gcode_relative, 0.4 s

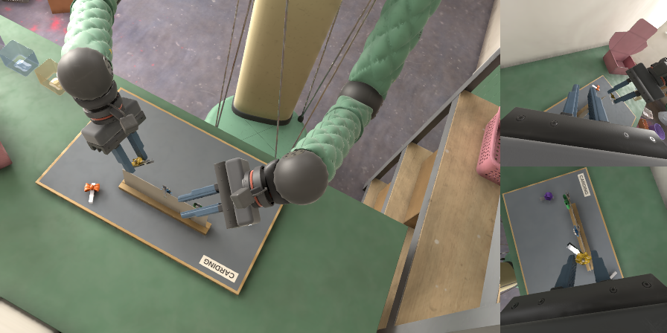R 651 -308 998, 25 40 -88, 92 -39 8, 29. L 759 -175 1084, 22 -82 -52, -88 -39 25, 18. Camera 1019 -132 1749, -48 7 -87, -15 97 16

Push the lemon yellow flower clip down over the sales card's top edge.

T1 G91 G1 X21.9 Y24.7 Z12.9 A9.2 B1.2 C-12.9 S22.6
T2 G91 G1 X3.6 Y3.0 Z3.4 A0.0 B0.7 C1.7 S17.9
